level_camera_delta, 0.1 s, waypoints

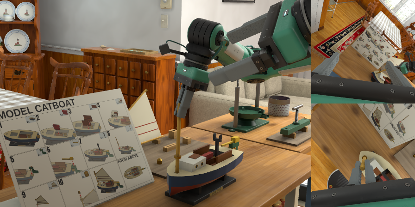R 68 277 1099, -28 95 -10, -34 0 94, 9. L 111 78 667, -75 43 51, 33 -43 84, 110. Camera 527, 0 23 97, 100 -2 0

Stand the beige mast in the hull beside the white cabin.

R499502500500500499515 L500500499500499500500
